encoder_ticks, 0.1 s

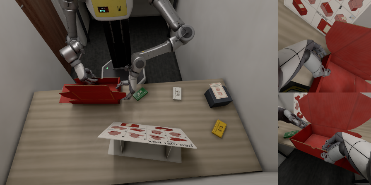R joints 1 17 -14 132 30 -83 43, 493 -149 68, -8 56 -83, 100 1 -9, 0, tips 18 46 132, 26 60 134, 6 59 134, -11 58 131. L joints 50 45 -73 112 31 -52 143, 628 21 89, 4 -81 -58, -76 -40 51, 55, tips 13 -16 134, 25 -88 135, 7 -86 135, -11 -86 131. Torso joints 732. Base. Camera 1085 110 899, -48 4 -88, 9 100 -1
2060,2244,1887,3550,2387,1104,2533,0,18,46,132,26,60,134,6,59,134,-11,58,131,2615,2565,1218,3324,2404,1460,3678,55,13,-16,134,25,-88,135,7,-86,135,-11,-86,131,732,0,0,2048

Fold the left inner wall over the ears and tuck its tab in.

2061,2244,1887,3550,2388,1102,2533,0,17,80,112,22,43,126,6,50,129,-11,53,128,2615,2565,1219,3323,2404,1460,3678,64,12,-11,133,25,-91,135,7,-90,135,-11,-91,131,732,0,0,2048
